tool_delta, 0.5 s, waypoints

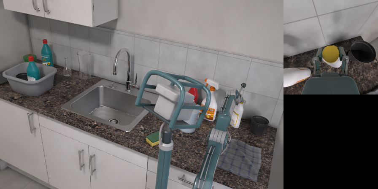R 701 894 1578, 58 52 62, 73 0 -68, 38. Base. Camera 2088, 2 49 87, 100 -5 0

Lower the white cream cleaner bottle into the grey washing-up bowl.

R519513455501500500462 B500500500
